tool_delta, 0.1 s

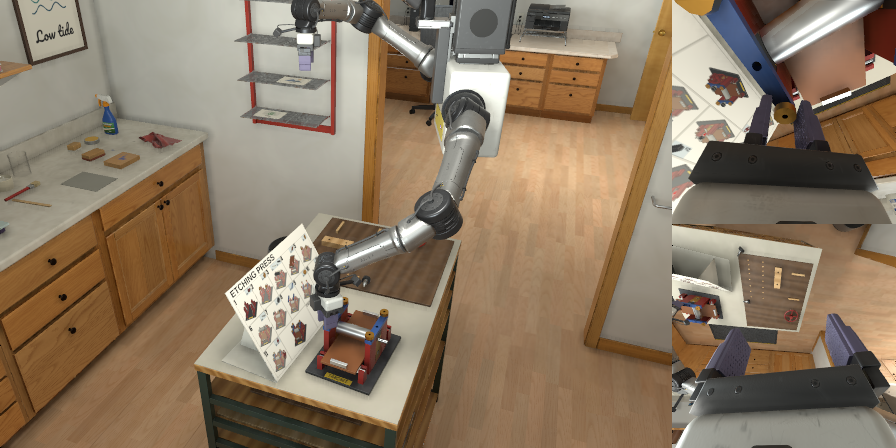R -95 496 1935, 0 100 0, 5 0 100, 94. L -13 1041 1246, 0 100 -1, 44 -1 -90, 30. Base. Camera 1195, 0 50 86, 100 -1 0

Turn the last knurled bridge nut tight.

R500500500 L500501501500499447500 B500500500
